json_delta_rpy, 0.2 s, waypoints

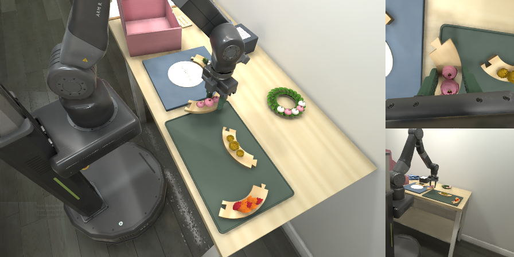R 394 -249 73, 0 0 -100, -2 -100 0, 45. Base. Camera -19 -568 665, 40 39 -83, 77 -64 6

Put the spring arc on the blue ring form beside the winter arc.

{"arm": {"position": {"x": 43.1, "y": 28.1, "z": 5.4}, "rotation": {"roll": 0.2, "pitch": 0.1, "yaw": 0.0}, "grip": 0.32}, "base": {"forward": 0.0, "left": -0.2, "turn_left": 0.0}}
